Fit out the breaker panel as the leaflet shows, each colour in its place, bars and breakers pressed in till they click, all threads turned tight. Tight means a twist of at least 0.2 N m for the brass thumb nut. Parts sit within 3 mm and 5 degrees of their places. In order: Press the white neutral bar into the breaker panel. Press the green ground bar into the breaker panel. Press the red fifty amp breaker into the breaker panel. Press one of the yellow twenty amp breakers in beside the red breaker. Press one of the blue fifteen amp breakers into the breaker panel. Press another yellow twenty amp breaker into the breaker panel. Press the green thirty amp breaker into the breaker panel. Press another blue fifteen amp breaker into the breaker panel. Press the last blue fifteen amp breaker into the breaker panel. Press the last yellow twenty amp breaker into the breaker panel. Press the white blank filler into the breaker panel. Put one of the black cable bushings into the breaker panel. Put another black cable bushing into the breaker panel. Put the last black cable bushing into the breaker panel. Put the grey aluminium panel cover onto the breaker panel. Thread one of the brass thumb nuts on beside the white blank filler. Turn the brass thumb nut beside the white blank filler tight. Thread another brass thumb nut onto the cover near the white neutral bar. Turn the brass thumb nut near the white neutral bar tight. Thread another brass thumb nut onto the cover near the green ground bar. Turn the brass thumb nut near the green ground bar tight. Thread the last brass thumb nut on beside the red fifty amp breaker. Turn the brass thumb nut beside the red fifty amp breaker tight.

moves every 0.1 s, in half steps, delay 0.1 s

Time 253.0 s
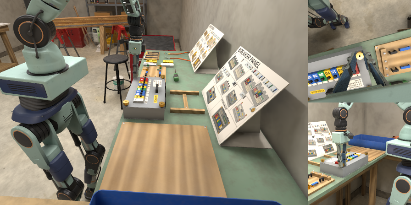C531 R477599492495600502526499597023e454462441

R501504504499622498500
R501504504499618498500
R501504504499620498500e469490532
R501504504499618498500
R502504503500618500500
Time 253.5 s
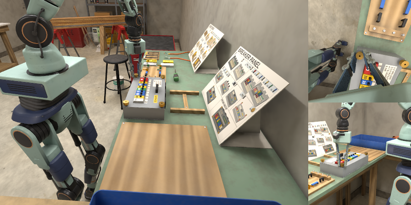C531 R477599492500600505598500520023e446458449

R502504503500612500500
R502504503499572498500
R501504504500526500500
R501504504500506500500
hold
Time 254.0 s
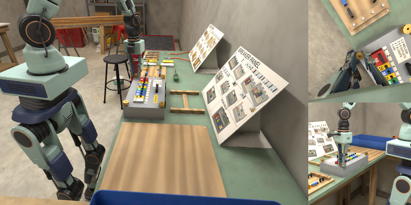C531 R477599493502600504594500467023e441457454

hold
R501504502500500500511
hold
hold
hold
R498498501500492500500
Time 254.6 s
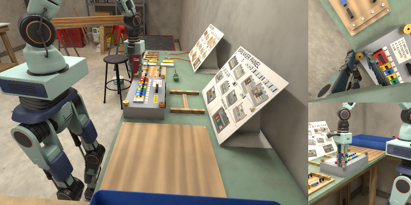C531 R477599493502600504594500467034e441457455

R498492501500450500500
R500486500500406500500
R500488497501384502500
R499494498501380502500e536508458
R500498500501380502500
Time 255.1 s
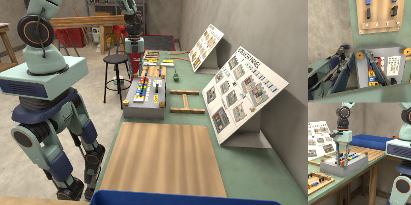C531 R477597493499600504593500536034e446457447

R500500500500382500500
R497500500500380500500
R500500500501380502500e535518470
R502500499501380502500
R502502499500380500500
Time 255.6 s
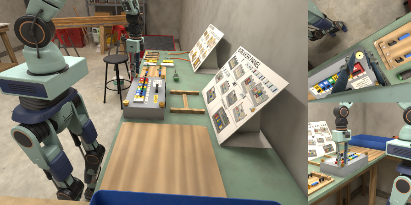C531 R477597493495600501510499600034e455461439

R499502498500378500500e532522476
R499500498498380501500
R502500499498382501500
R501500502500380500500
R500500500501380502500e527522473
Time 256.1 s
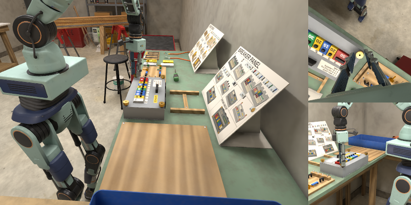C531 R477597492498600496414500550034e462467433

R502500499501382502500
R502502499500382500500
R498502501500382500500e522524476
R500500500498382501500
R502500499500380500500
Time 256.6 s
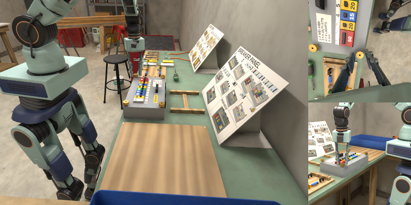C531 R477597492502600496416500445034e469473426

R501500502500380500500e522528469
R498500501500380500500
R498502501500378500500
R500502500500378500500e522534466
R500502503498382501500
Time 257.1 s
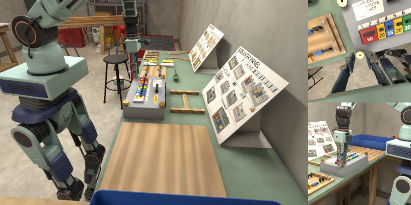C531 R477597492505600500514500401034e474480417

R500504500498380501500
R500504500500380500500e521542467
R500504500501386502479
R500504500501430502500
R498502501500474500500
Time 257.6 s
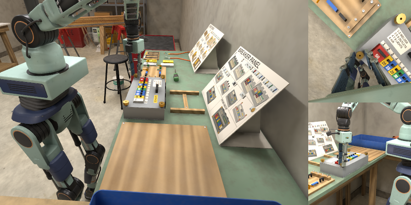C531 R477598492502600504593500463030e479490410

hold
hold
hold
R500500500500508500500
R500500500500550500500
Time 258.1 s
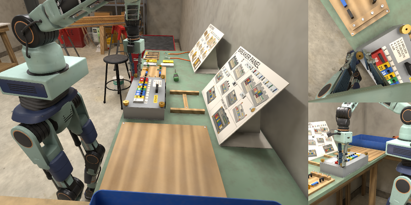C531 R477598493502600504594500467024e479490410

R500502500500596500500e487472522
R500502500500616500500
R500502500500620500500e484468532
R499502498500620500500
R499502498500620500500
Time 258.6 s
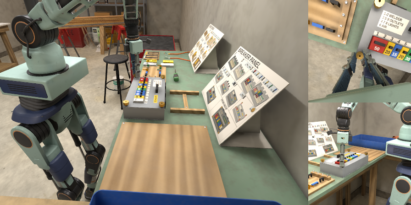C531 R478598492504600501531500405023e474481417

R497502500499620498500e482472536
R498502501499622498500
R498502501500620500500
R498502501500620500500
R497502502500620500500e481480529
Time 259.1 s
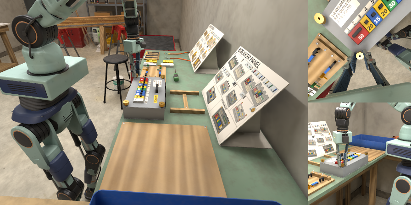C531 R477598492503600496428500430023e469473426

R497502502500622500500
R498502504500620500500
R498502504499618498500
R498502504499620498500e479482523
R500502503499620498500
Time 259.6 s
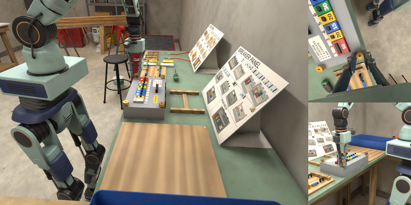C531 R477598492498600495406499535023e463468433

R500502503500620497500
R501502504500622497500
R501502504499622498500
R501502504499618498500
R502502503499618498500e472482526
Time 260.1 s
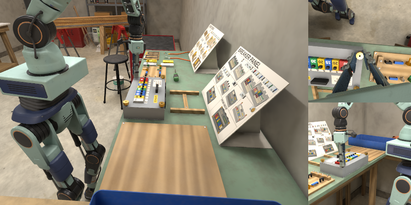C531 R477598492495600500491499600023e456462439

R502502503499618498500
R501502502499620498500
R501502502499622498500
R501502502497618500500
R503502500497620500500e468490534
